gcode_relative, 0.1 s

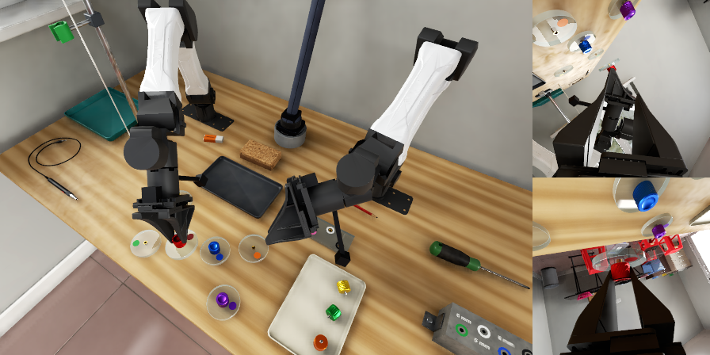R 480 3 96, 61 44 -66, -45 88 18, 24. L 391 178 137, 62 -72 -30, 68 30 67, 42. Camera 618 312 634, -53 -35 -77, -54 84 -1

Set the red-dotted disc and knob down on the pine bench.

T1 G91 G1 X9.7 Y3.5 Z-11.6 A-2.9 B-0.9 C2.2 S13.7
T2 G91 G1 X4.0 Y12.1 Z-4.9 A-1.6 B5.1 C5.8 S42.0
